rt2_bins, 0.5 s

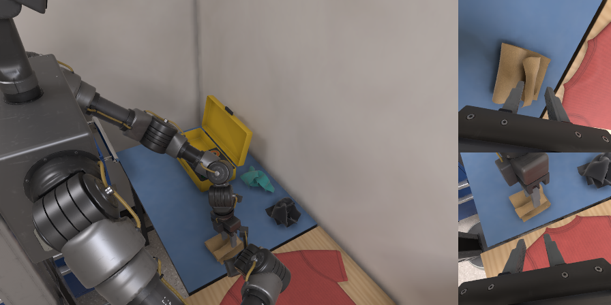R 434 -219 140, 18 50 -85, 97 -20 9, 34. L 479 -87 61, 6 -19 -98, 16 -97 19, 40. Base. Camera 88 -672 1072, 41 64 -65, 85 -52 3

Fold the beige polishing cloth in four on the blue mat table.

0 128 128 128 128 128 128 175 126 171 143 145 112 129 162 128 128 128
